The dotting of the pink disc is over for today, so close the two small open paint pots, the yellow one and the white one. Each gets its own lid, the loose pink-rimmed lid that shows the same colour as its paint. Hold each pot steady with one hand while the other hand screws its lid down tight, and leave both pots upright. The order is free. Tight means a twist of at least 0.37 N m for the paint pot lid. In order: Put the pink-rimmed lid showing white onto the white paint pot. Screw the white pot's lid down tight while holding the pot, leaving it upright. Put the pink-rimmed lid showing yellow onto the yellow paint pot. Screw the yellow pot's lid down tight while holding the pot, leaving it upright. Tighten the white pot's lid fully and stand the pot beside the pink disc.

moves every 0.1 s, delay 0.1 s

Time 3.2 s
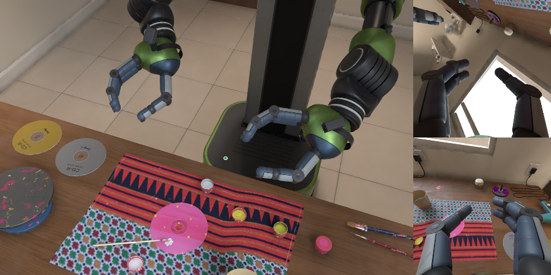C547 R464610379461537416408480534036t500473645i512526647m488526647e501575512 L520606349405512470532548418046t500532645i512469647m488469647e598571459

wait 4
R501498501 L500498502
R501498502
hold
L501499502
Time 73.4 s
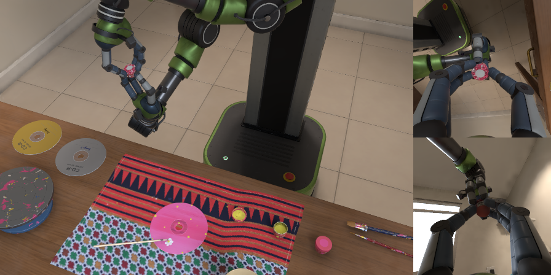C547 R451646451479402498425515564014t500483644i512512645m488516647e494647512 L449640449518598508425519437022t500518644i512481646m488477646e533609471

hold
L501500503501505501500
L500500503501508501500
L500500504501510501500
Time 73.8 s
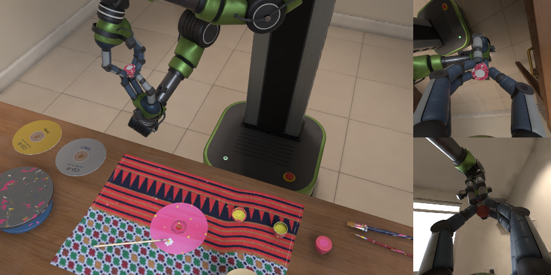C547 R451646451479402498425515564014t500483644i512511645m488517647e494647512 L449640449518598509424519438023t500518644i512481646m488477646e534609471

L500501504501509501500
Rt500523489i500485493m500478491 L501501503501507501500i500521491
L501501503
L502501503501503500500
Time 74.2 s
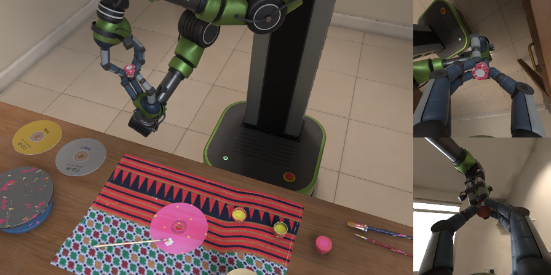C547 R451647451479402498425514564013t500485643i512511645m488519647e494647512 L449640449518598508419519445023t500518644i512480646m488477646e534609471

Rt500521490
Rt500520491 Lm500517494
hold
hold
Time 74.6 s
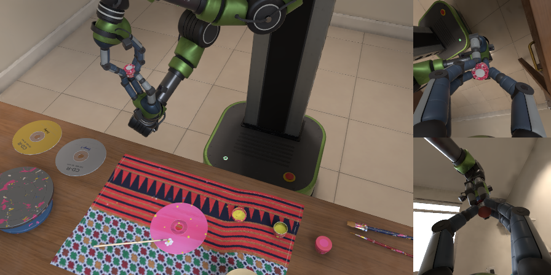C547 R452647451479402498425514564012t500486643i512511645m488520648e494647512 L449640449518598508418520446023t500518644i512481646m488477646e534609470

hold
hold
hold
hold
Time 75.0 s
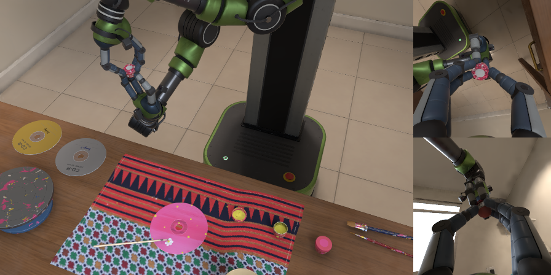C547 R452647451479402498425514564012t500486643i512511645m488520648e494647512 L449640449518598508418520446023t500518644i512481646m488477646e534609470

hold
hold
hold
hold
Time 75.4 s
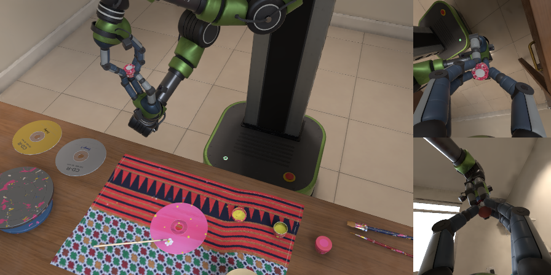C547 R452647451479402498425515564012t500487642i512511645m488520648e494647512 L449640449518598508418520446023t500518644i512481646m488477646e534609470

hold
hold
hold
hold
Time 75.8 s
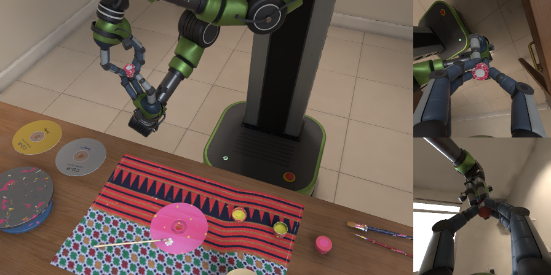C547 R452647451479402498425515564012t500487642i512511645m488520648e494647512 L449640449518598508418520446023t500518644i512481646m488477646e534609470

hold
hold
hold
hold
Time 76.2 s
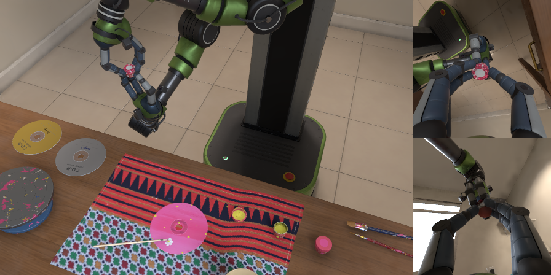C547 R452647451479402498424515564011t500487642i512511645m488520648e494647512 L449640449518598508418520446023t500518644i512481646m488477646e534609470

hold
hold
hold
Lt500477490
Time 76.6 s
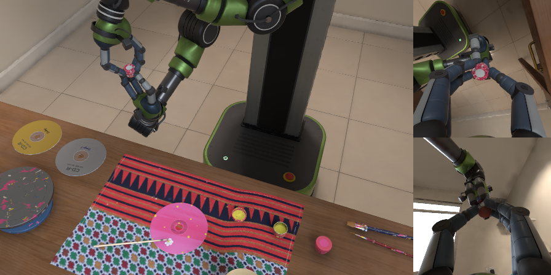C547 R452647451479402498424515564011t500487642i512511645m488520648e494647512 L449640449518598508418520446023t500518644i512481646m488477646e534609470

hold
hold
hold
hold
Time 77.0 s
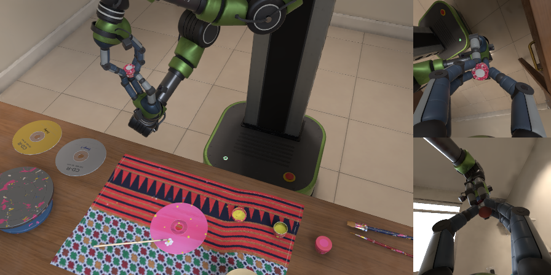C547 R452647451479402498424515564011t500487642i512511645m488520648e494647512 L449640449518598508418520446023t500519644i512481646m488477646e534609470

Li500521491
hold
hold
hold
